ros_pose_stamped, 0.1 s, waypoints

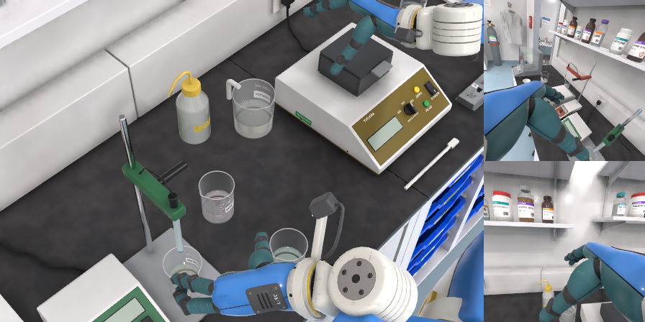R 483 -184 443, 58 44 -68, 78 -55 31, 96, tips 15 -12 123, 21 106 124, 4 106 125. L 363 269 464, 68 -41 -60, -44 -89 12, 96, tips 15 12 123, 21 -106 124, 4 -106 125. Camera 97 596 1192, 36 -51 -78, -82 -58 -1
right_pose: {position: {x: 0.4832, y: -0.1838, z: 0.4430}, orientation: {x: -0.786, y: -0.471, z: -0.397, w: 0.044}}
right_gripper: {position: 0.0960}
right_thumb: {thumb_x: 0.0150, thumb_y: -0.0120, thumb_z: 0.1231}
right_index: {index_x: 0.0212, index_y: 0.1056, index_z: 0.1243}
right_middle: {middle_x: 0.0040, middle_y: 0.1063, middle_z: 0.1253}
left_pose: {position: {x: 0.3634, y: 0.2690, z: 0.4642}, orientation: {x: 0.878, y: -0.177, z: 0.419, w: 0.151}}
left_gripper: {position: 0.0960}
left_thumb: {thumb_x: 0.0151, thumb_y: 0.0119, thumb_z: 0.1231}
left_index: {index_x: 0.0212, index_y: -0.1056, index_z: 0.1243}
left_middle: {middle_x: 0.0041, middle_y: -0.1061, middle_z: 0.1253}

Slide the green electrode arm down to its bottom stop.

right_pose: {position: {x: 0.4849, y: -0.1771, z: 0.4425}, orientation: {x: -0.786, y: -0.471, z: -0.397, w: 0.044}}
right_gripper: {position: 0.0889}
right_thumb: {thumb_x: 0.0150, thumb_y: 0.0000, thumb_z: 0.1241}
right_index: {index_x: 0.0212, index_y: 0.0936, index_z: 0.1253}
right_middle: {middle_x: 0.0040, middle_y: 0.0943, middle_z: 0.1253}
